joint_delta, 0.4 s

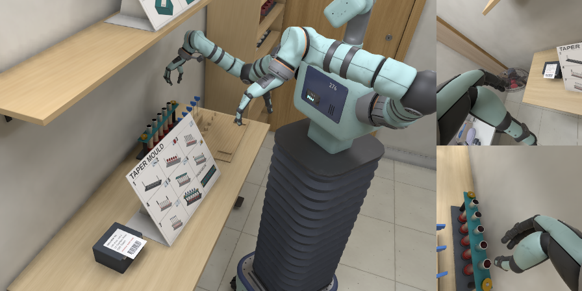R joints -3 48 44 99 89 -109 22, 328 -605 272, -1 0 -100, 99 -17 -1, 23, tips 12 22 105, 20 57 106, 5 57 105. L joints 123 64 -86 108 122 -96 100, 439 113 551, 0 0 -100, -100 0 0, 81, tips 13 10 103, 18 -89 104, 3 -90 105. Torso joints 429. Base. Camera 949 743 1067, -43 -67 -61, -86 51 5

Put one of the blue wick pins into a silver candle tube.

R509507454521602473432501t500500500i499501500m500500500 L499499500501498501501500 T501 B500500500
